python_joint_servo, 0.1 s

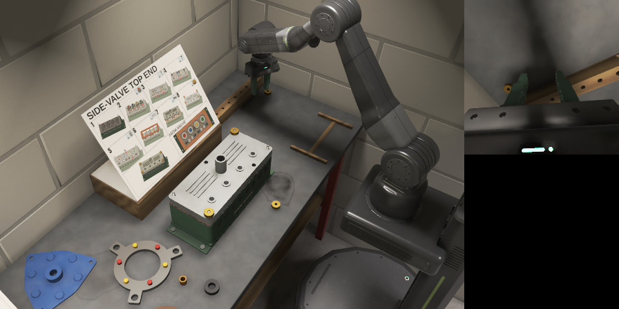R joints 10 52 64 0 64 12, 649 -175 118, -1 0 -100, 38 93 0, 44. Torso joints 463. Base. Camera -27 995 1149, 39 -58 -71, -82 -57 0
arm.servo_j([0.182, 0.913, 1.113, 0.002, 1.120, 0.204])
arm.gripper.move(0.044)
torso.move(0.463)
base.move(0.000, 0.000, 0.000)

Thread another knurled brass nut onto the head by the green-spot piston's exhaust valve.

arm.servo_j([0.234, 0.965, 1.042, -0.005, 1.133, 0.007])
